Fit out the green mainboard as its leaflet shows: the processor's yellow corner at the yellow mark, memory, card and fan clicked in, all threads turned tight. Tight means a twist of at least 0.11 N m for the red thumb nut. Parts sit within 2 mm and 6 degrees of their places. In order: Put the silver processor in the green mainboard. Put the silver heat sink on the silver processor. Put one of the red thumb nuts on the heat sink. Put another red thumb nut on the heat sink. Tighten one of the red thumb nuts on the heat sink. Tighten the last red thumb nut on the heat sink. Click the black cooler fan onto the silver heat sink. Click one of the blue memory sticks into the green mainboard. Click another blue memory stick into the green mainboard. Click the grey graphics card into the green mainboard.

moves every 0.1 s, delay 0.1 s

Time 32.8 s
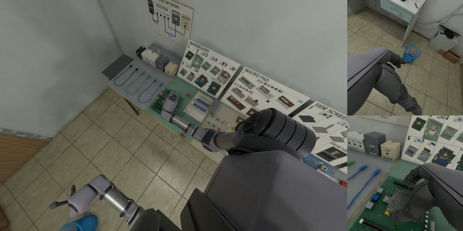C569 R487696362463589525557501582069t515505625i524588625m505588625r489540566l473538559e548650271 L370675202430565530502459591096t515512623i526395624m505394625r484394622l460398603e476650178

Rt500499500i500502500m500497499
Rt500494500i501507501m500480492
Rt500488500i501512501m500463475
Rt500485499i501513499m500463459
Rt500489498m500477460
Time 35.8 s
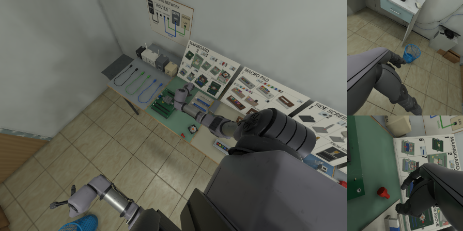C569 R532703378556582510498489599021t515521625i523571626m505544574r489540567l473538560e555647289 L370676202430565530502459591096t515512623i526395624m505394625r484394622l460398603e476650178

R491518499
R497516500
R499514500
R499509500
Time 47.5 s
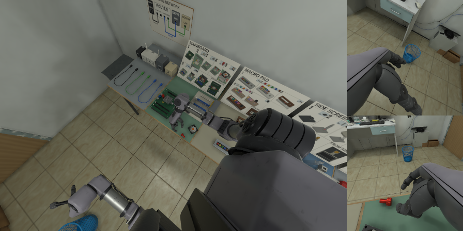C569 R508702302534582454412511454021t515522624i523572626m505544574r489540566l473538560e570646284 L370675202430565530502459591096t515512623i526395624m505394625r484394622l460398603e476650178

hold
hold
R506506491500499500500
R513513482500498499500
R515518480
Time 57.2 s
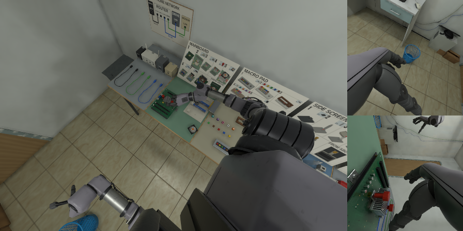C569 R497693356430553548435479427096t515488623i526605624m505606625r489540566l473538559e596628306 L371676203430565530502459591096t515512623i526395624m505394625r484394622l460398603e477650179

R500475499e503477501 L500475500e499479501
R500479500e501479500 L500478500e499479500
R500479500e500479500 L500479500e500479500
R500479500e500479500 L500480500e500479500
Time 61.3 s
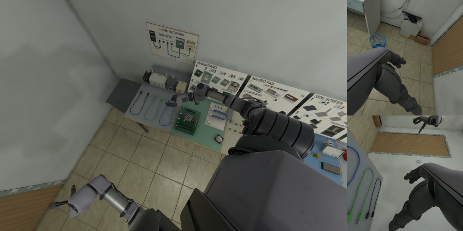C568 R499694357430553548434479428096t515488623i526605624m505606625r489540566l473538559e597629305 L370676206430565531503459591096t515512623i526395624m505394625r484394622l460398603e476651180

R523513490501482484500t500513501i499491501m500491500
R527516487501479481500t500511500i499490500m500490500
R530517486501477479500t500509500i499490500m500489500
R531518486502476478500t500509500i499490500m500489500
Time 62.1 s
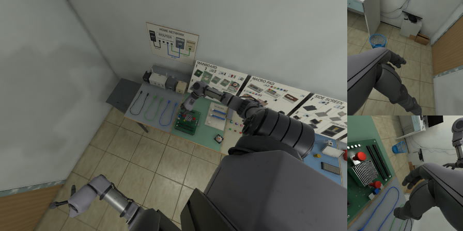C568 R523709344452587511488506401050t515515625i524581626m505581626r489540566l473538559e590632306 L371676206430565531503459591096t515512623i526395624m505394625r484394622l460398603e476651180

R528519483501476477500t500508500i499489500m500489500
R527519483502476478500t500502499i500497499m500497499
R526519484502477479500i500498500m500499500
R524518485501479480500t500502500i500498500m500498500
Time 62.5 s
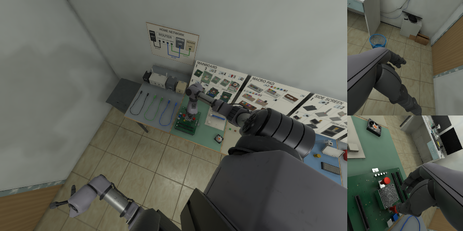C568 R535717338476597502521507402032t515523625i523570626m505570625r489540566l473538559e582639300 L370676206430565531503459591096t515512623i526395624m505394625r484394622l460398603e476651181

R518514488501484484500t500504500i500497500m500498500
R511508491501489490500t501509499i500495499m500495499r500500498l500500498
R506504495500494494500t500501500i500499500m500499500r500499500l500499500
Ri500501500l500500501
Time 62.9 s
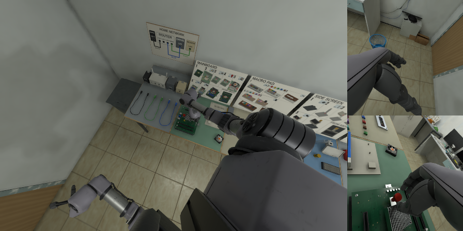C568 R544723333499600500545500411024t516528624i522567625m505568625r489540565l473538558e571645292 L370676206430565531503459591096t515512623i526395624m505394625r484394622l460398603e476651181

Rr500500501
hold
R500499500
R498493502501498502500
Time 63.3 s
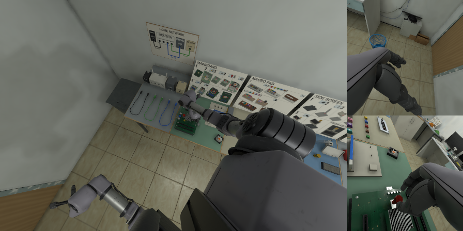C568 R544723332500600500546500411028t515526624i522569625m505568625r489540566l473538560e571646292 L370676206430565531503459591096t515512623i526395624m505394625r484394622l460398603e476651181

R497490503501496503500
R499502501500494501500
R502518498499493498500
R501523497500495498500
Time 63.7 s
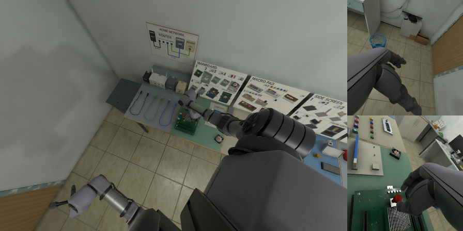C568 R544724333499600500553500415028t515525624i522569625m505568625r489540566l473538560e569646291 L370676206430565531503459591096t515512623i526395624m505394625r484394622l460398603e476651180

R500518498500497499500
R501510500
hold
R500500500
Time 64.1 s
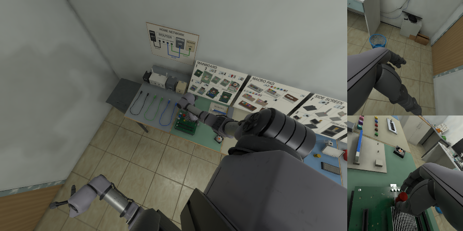C568 R544729332500600500555500417028t515525624i522569625m505568625r489540566l473538560e565647291 L370676206430565531503459591096t515512623i526395624m505394625r484394622l460398603e476651181

hold
Rt500502500i500499500m500498500
R500500500500501500500t500505500i500495500m500495500
Rt500505500i499492500
R500500500500502500500t500505500i500495500m500495500
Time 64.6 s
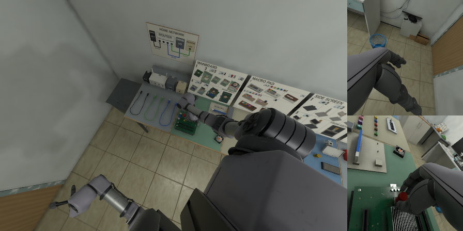C568 R544729332500600500554500416022t515528624i522566625m505565625r489540566l473538560e565647291 L370676206430565531503459591096t515512623i526395624m505394625r484394622l460398603e476651180

R500500500500504500500t500504500i500495500m500495500
R500500500500507500500t500500499i500499500m500499500
R500500500500512500500t501511497i499493498m500496498r500500499l500500498
R500501500500522500500t503523492i499488496m500490495r500500497
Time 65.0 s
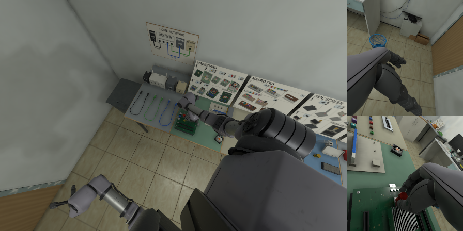C568 R544729332500600500545500410016t515531624i522562626m505562625r489540566l473538559e566646292 L370676206430565531503459591096t515512623i526395624m505394625r484394622l460398603e476651180

R500500500500530501500t504532487i499484494m500486493l500500497
R500500500500540501500t504531486i499484493r500500497
R501500499500548500500t504532485i499482493m500485493r500500497l500500498
R500500499500551500500t505532485l500500498
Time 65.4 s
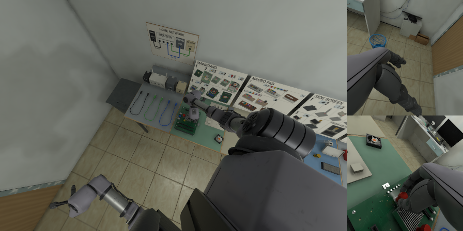C568 R544729332501600500489500401013t515533624i522561625m505561625r489540562l473538556e578642297 L370676206430565531503459591096t515512623i526395624m505394625r484394622l460398603e476651180

R500500499500552501500r500500497l500500498
R500500499500552501500l500500498
R499500499500552501500r500501497l500501498
R499500499500552501500
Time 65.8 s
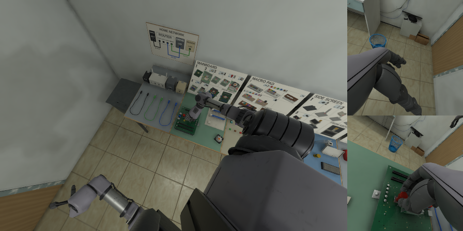C568 R544729332501600500423501436013t515533624i522561625m505561625r489540559l473538554e597634296 L370676206430565531503459591096t515512623i526395624m505394625r484394622l460398603e476651180

R499500499501553501500r500501498l500501498
R499500499501550501500
R499500499501548500500
R499500500501544500500t504530486m500486493r500501499l500501499
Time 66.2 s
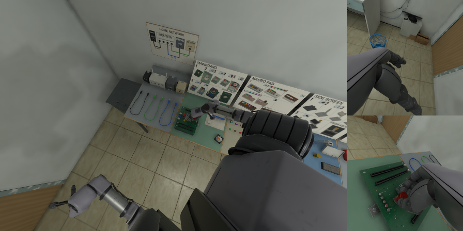C568 R544729332501600499400501497013t515533624i522561625m505561625r488541557l473539552e608630289 L371676206430565531503459591096t515512623i526395624m505394625r484394622l460398603e476651180

R499500500501540501500
R499500500501538501500
R499500500501535500500
R499500500501535499500
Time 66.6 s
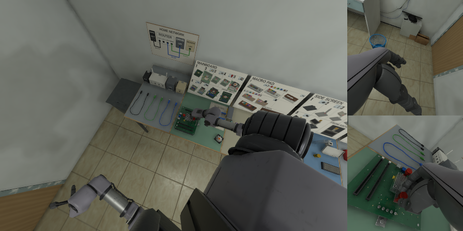C568 R544729332500600499416500554013t515533624i522561625m505561625r488542556l472540551e609633273 L370676206430565531503459591096t515512623i526395624m505394625r484394622l460398603e476651181

R499500500501535499500
R498500500501537500500
R499500501501539500500
R499500501501542500500
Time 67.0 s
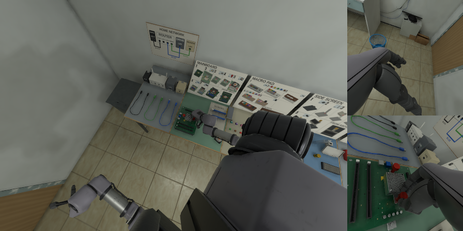C568 R544729332500600499462500592013t515533624i522561625m505560625r488542556l472540551e601639258 L371676206430565531503459591096t515512623i526395624m505394625r484394622l460398603e476651181

R499500501500547500500
R499500501500551500500
R499500502500552499500
R499500502500553499500
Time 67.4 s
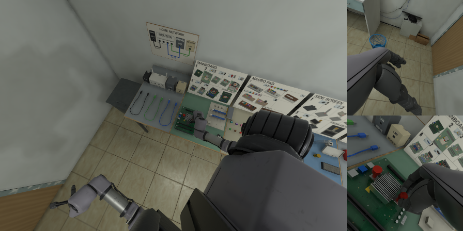C568 R544729332499600500533500594013t514533624i522561625m505560625r488542556l472540551e587646254 L370676206430565531503460591096t515512623i526395624m505394625r484394622l460398603e476651181

R500499501500552499500
R500499501499551499500
R500500501499552500500
R500500501499552500500t506531486r500501500
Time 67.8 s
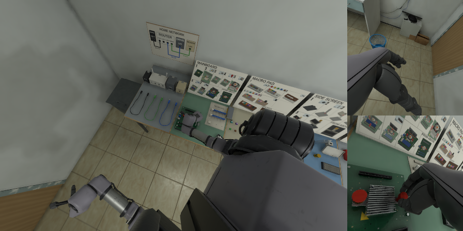C568 R544729332499600501589501546013t514533624i522561625m505560625r488542556l472540551e571651262 L370676206430564531503459591096t515512623i526395624m505394625r484394622l460398603e477651181

R500499501499553499500
R500499501499552499500
R500499501499553500500
R501499501499543500500
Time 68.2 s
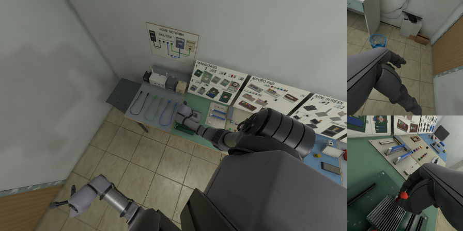C568 R544729332500600501595501469013t515533624i522561625m505560625r488543556l472540551e562650278 L370676206430565531503459591096t515512623i526395624m505394625r484394622l460398603e476651180

R500499501498522500500
hold
hold
hold
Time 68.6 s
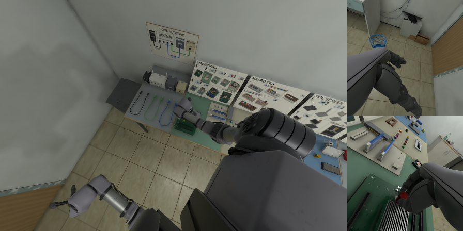C568 R544729332500600500587500451013t515533624i522561625m505560625r488543556l472540551e561650282 L370676206430565531503459591096t515512623i526395624m505394625r484394622l460398603e476651180

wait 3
R500498501
hold
hold
Rt503518494i499490497m500493497
R500498501501499500500t500502500i500499500m500499500
R500498501501498500500t500499500i500501500m500501500
R500498501500497500500
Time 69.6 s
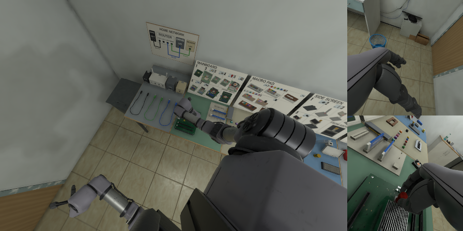C568 R544729332500600500588500452014t515532624i522562626m505561625r488543556l472540551e561650282 L370676206430565531503459591096t515512623i526395624m505394625r484394622l460398603e476651181

R500499501500493500500t500500499i500500499m500501499
R500500500500487500500t500500499i500501499
R500500500500478500500t500496500i500504500m500503500
R500500500500469500500t500494500i501505500m500505500r500498504l500499504
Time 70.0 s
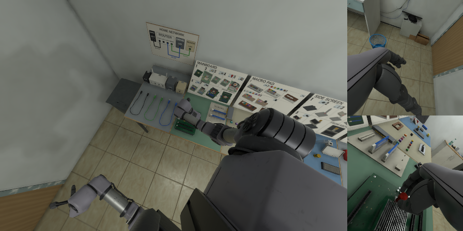C568 R544729333500600500594500466018t515530624i522564625m505563625r488543556l472540551e562650278 L370676206430565531503459591096t515512623i526395624m505394625r484394622l460398603e476651180

R500501499500460500500t500496500m500506500r500497506
R500500499500453500500t500499500i500501500m500502500r500497507l500499505
R500500499501449500500r500499505l500499504
R500500499501448500500r500500504l500499504
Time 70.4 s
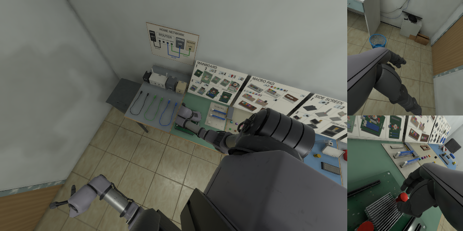C568 R544729333500600500596500528027t515526624i522568625m505569625r489540563l473539556e569651264 L370676206430565531503459591096t515512623i526395624m505394625r484394622l460398603e476651181

R500500499501449500500m500499500
R500501499500449501500
R500501499500448501500
R500500499501448501500
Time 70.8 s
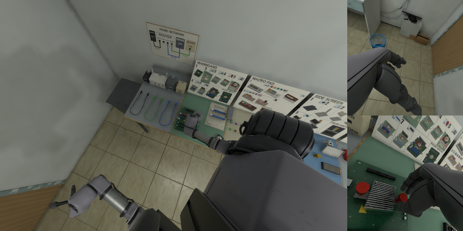C568 R544729332500600499550500587026t515526624i522567625m505568625r489540566l473538559e584647255 L370676206430565531503459591096t515512623i526395624m505394625r484394622l460398603e476651180

R501500499501448501500
R501500499500449501500
R501500500500453501500
R501499500500456501500
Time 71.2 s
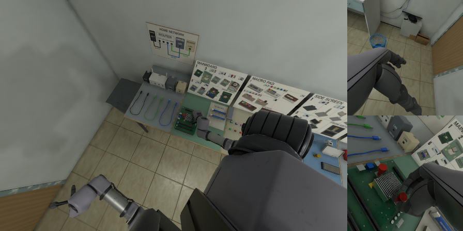C568 R544729332501600500485500599026t515526624i522567625m505567625r489540566l473538559e596642256 L370676206430565531503459591096t515512623i526395624m505394625r484394622l460398603e476651181

R501499500499459501500
R501500501499463501500
R500500501500465501500
R501500500500465500500
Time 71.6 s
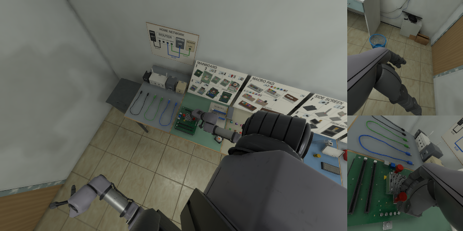C568 R544729332500600500431500572026t515526624i522567625m505567625r489540566l473538559e606636264 L370676206430565531503459591096t515512623i526395624m505394625r484394622l460398603e476651180

R501499500500463500500
R500499500499462500500
R500499500499460500500
R500499500499455500500
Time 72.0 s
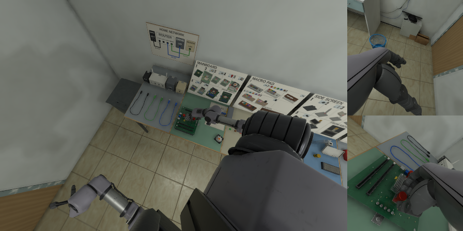C568 R544729332500600501402500520026t515526624i522567625m505567625r489540566l473538559e610630283 L370676206430565531503459591096t515512623i526395624m505394625r484394622l460398603e476651181

R500499501499452500500
R499499501499450500500
R500500500499449499500
R500500500499447499500
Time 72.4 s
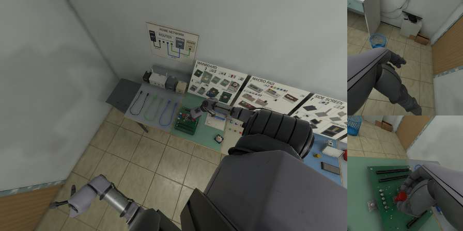C568 R544729332499600501409500459026t515526624i522567625m505567625r489540566l473538559e604631293 L370676206430565531503459591096t515512623i526395624m505394625r484394622l460398603e476651180

R501500501499448499500
R501500501499447499500
R500500500500448498500
R500500500500448498500
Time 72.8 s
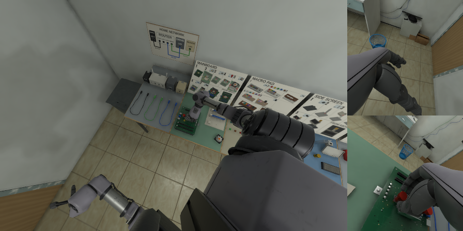C568 R544729333498600501472500404026t515526624i522567625m505567625r489540566l473538559e581641298 L370676206430564531503459591096t515512623i526395624m505394625r484394622l460398603e476651181

R500500500500447498500
R500499501500448497500
R500499500500459497500
R500499500501480498500
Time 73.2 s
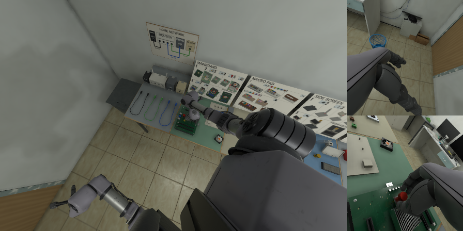C568 R544729333498600500539501408026t515526624i522567625m505567625r489540566l473538559e569645293 L370676206430565531503459591096t515512623i526395624m505394625r484394622l460398603e476651180

hold
hold
R500500500500500499500
hold
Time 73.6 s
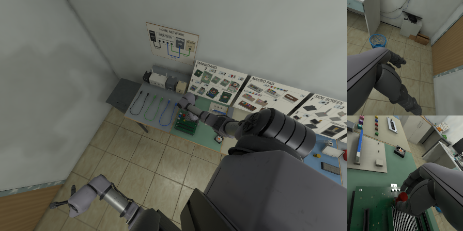C568 R544729333499600500555501416026t515526624i522567625m505567625r489540566l473538559e566647291 L370676206430565531503459591096t515512623i526395624m505394625r484394622l460398603e476651180

R500500500
hold
hold
R500501499
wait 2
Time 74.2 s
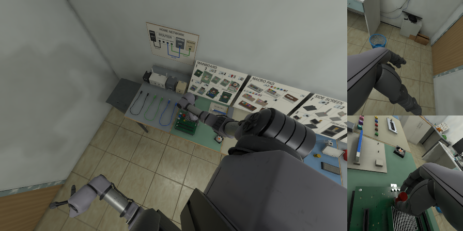C568 R544729332500600500555500416026t515526624i522567625m505567625r489540566l473538559e565647290 L370676206430565531503459591096t515512623i526395624m505394625r484394622l460398603e476651180

hold
Ri500499500m500499500
R500500500500501500500t500503500i500496500m500496500
R500500500500502500500t500507500i500496500
R500500501500504500500t500508500i500495500m500496500
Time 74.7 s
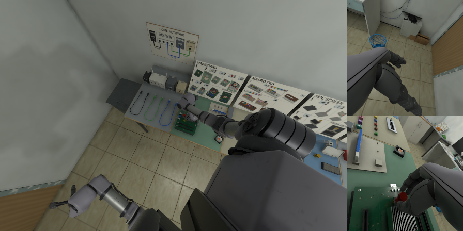C568 R544729332500600500554500416022t515528624i522565625m505565625r489540566l473538559e565647290 L370676206430565531503459591096t515512623i526395624m505394625r484394622l460398603e476651180

R500500501500507500500t500503500i500495500m500496500
R500500500500512500500t500497500i500499500m500496500
R501501499500521500500t501506499i500496499m500497499
R500501500500531500500t503521493i499491497m500492496r500500498l500500498
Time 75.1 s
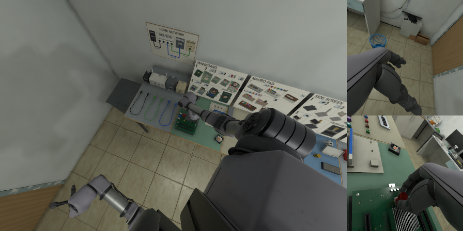C568 R544729332500600500536500407017t514530624i522562625m505562625r489540566l473538559e568645293 L370676206430565531503459591096t515512623i526395624m505394625r484394622l460398603e476651180

R500500501500541501500t505534485i499485494m500487493r500500497
R501500500500548501500t505534484i499483493m500485492l500500497
R501499499499551501500i498481492m500484492r500500497
R500499499499552501500r500500497l500500498
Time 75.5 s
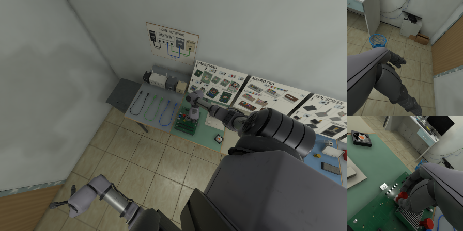C568 R544729332501600501480501402013t515534624i522562625m505561625r489540563l473538557e578642297 L370676206430565531503459591096t515512623i526395624m505394625r484394622l460398603e476651180

R500500499500552501500t505533484i499482493l500500498
R500499499500553501500r500501497l500500498
R499499499500552501500
R499500499500551500500r500501497l500501498
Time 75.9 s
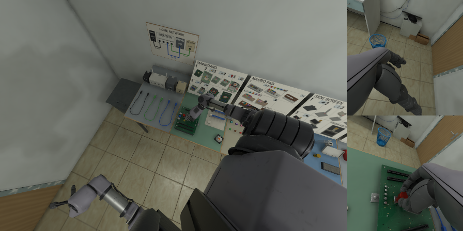C568 R545729332501600500417500444013t514534624i522562625m505561625r488541559l473538554e597634296 L370676206430565531503459591096t515512623i526395624m505394625r484394622l460398603e476651180

R499500499501550501500
R499500500501548501500
R499500500501545500500r500501499l500501498
R499500500501541500500
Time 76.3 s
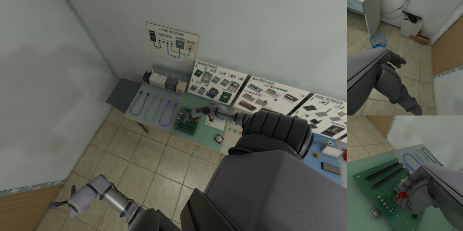C568 R544729332501600499402501521013t515534624i522562625m505561625r488542557l473539552e610631281 L370676206430565531503459591096t515512623i526395624m505394625r484394622l460398603e476651180

R499499501501537500500
R499499501501535500500
R499499501502535500500
R499499501501535500500
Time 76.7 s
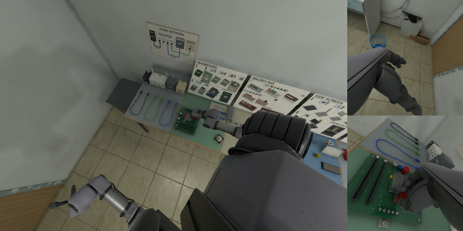C568 R544729332500600499423501564013t515534624i522562625m505561625r488542556l472540551e608635269 L370676206430565531503460591096t515512623i526395624m505394625r484394622l460398603e476650181

R499499501501537500500
R499499501501539500500
R499499502501542500500
R499499502501547500500
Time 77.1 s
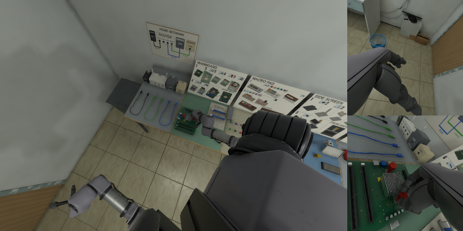C568 R544729332500600499477501597013t515534624i522562625m505561624r488542556l472540551e598641257 L370676206430565531503459591096t515512623i526395624m505394625r484394622l460398603e476651181

R499499502500551500500
R500499503500552500500
R500499503500551499500
R500499502500552499500
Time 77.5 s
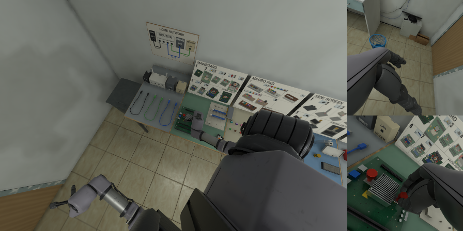C568 R544729332499600500550500587013t515534624i522561625m505561624r488542556l472540551e582648255 L370676206430565531503460591096t515512623i526395624m505394625r484394622l460398603e476651181

R500499502500552499500
R501499502499553499500
R501499502499553500500
R501499502499552500500
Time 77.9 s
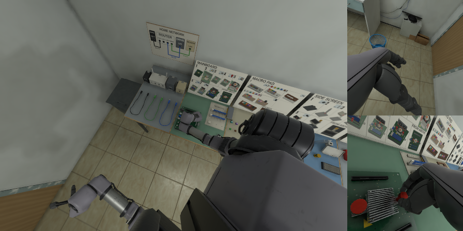C568 R544729332499600500593501536013t515534624i522561625m505561625r488542556l472540551e570651262 L370676206430564531503459591096t515512623i526395624m505394625r484394622l460398603e477651181

R501499502499552499500
R502499501499552499500
R502499501499543500500
R501499501499521500500
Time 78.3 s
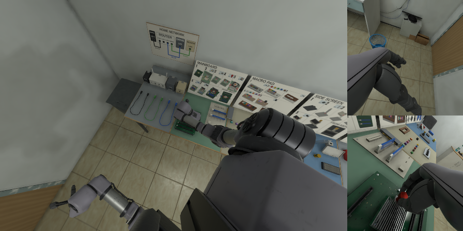C568 R543730338500600501594500465013t514534624i522561625m505561625r488542556l472540551e562651284 L373677208429564529501459591096t515512623i526395624m505394625r484394622l460398603e480651185

R501499500499507500500
hold
hold
R501499500499499500500t502519493i499490496m500491496
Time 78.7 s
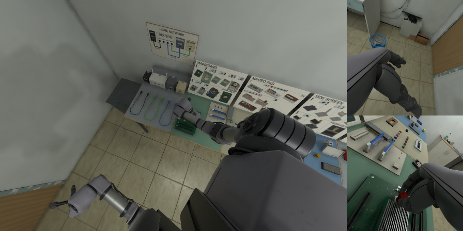C568 R544729333500600501587500452013t514534624i522561625m505561625r488542556l472540551e561650282 L370676206430565531503459591096t515512623i526395624m505394625r484394622l460398603e476651180

Rt500502500i500499500m500499500
R502499500499498501500t500499500i500501500m500501500
R501499500500497501500
R500499500500493500500t500501500i500501500m500501500
